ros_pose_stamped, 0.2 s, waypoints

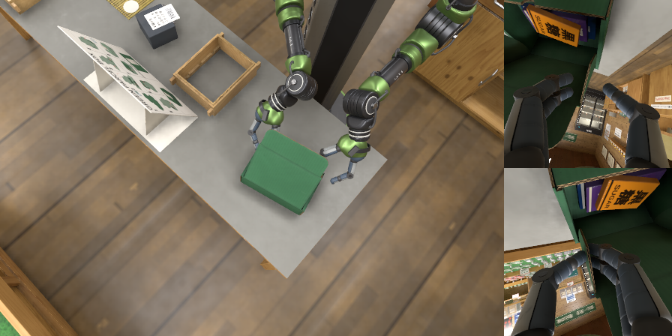R 452 -255 142, 75 -12 -66, 33 92 21, 0, tips 0 -9 144, 12 5 145, -12 6 146. L 519 -45 172, 57 -46 -68, 47 86 -19, 44, tips 0 31 146, 12 -30 146, -12 -30 147. Base. Camera 831 -288 1167, -29 1 -96, -12 99 5
right_pose: {position: {x: 0.4522, y: -0.2554, z: 0.1416}, orientation: {x: 0.199, y: 0.888, z: 0.027, w: 0.414}}
right_gripper: {position: 0.0000}
right_thumb: {thumb_x: 0.0000, thumb_y: -0.0090, thumb_z: 0.1438}
right_index: {index_x: 0.0115, index_y: 0.0048, index_z: 0.1448}
right_middle: {middle_x: -0.0115, middle_y: 0.0061, middle_z: 0.1460}
left_pose: {position: {x: 0.5195, y: -0.0448, z: 0.1715}, orientation: {x: 0.190, y: 0.896, z: -0.183, w: 0.357}}
left_gripper: {position: 0.0435}
left_thumb: {thumb_x: 0.0000, thumb_y: 0.0310, thumb_z: 0.1456}
left_index: {index_x: 0.0115, index_y: -0.0298, index_z: 0.1463}
left_middle: {middle_x: -0.0115, middle_y: -0.0295, middle_z: 0.1466}
base: {forward: 0.0000, left: 0.0000, turn_left: 0.000}

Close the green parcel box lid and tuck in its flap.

right_pose: {position: {x: 0.4520, y: -0.2543, z: 0.1402}, orientation: {x: 0.198, y: 0.890, z: 0.028, w: 0.411}}
right_thumb: {thumb_x: 0.0000, thumb_y: 0.0049, thumb_z: 0.1371}
right_index: {index_x: 0.0115, index_y: -0.0127, index_z: 0.1343}
right_middle: {middle_x: -0.0115, middle_y: -0.0015, middle_z: 0.1428}
left_pose: {position: {x: 0.5214, y: -0.0021, z: 0.1930}, orientation: {x: 0.202, y: 0.895, z: -0.186, w: 0.351}}
left_gripper: {position: 0.0437}
left_thumb: {thumb_x: 0.0000, thumb_y: 0.0309, thumb_z: 0.1457}
left_index: {index_x: 0.0115, index_y: -0.0299, index_z: 0.1462}
left_middle: {middle_x: -0.0115, middle_y: -0.0299, middle_z: 0.1466}
